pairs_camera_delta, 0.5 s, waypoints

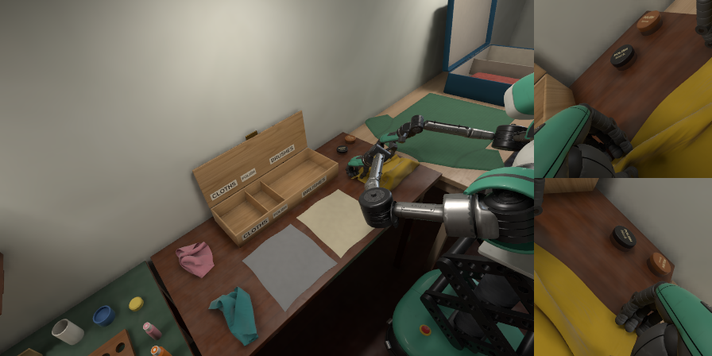R 582 -117 1348, 13 74 66, -75 -37 55, 36, tips 15 20 124, 21 71 125, 4 71 125, -13 72 122, -27 74 109. L 430 -15 1267, 15 73 66, 48 53 -70, 17, tips 15 -32 124, 21 -63 125, 4 -65 125, -12 -63 122, -28 -65 109. Base. Camera 1692, -15 -75 -65

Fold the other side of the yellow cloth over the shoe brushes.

R: position x=-4 y=-1 z=+6 rotation rx=-0.4 ry=+0.5 rz=-0.4 grip=+22 thumb thumb_x=+0 thumb_y=-14 thumb_z=+0 index index_x=+0 index_y=+8 index_z=+0 middle middle_x=+0 middle_y=+9 middle_z=+0 ring ring_x=+0 ring_y=+8 ring_z=+0 little little_x=+0 little_y=+8 little_z=+0 | L: position x=+2 y=+5 z=+1 rotation rx=-1.2 ry=+0.6 rz=+0.0 grip=-17 thumb thumb_x=+2 thumb_y=-21 thumb_z=-7 index index_x=+0 index_y=+12 index_z=-3 middle middle_x=+0 middle_y=+8 middle_z=-2 ring ring_x=+0 ring_y=+5 ring_z=+0 little little_x=+0 little_y=+5 little_z=+0 | base forward=+0 left=+0 turn_left=+0.0
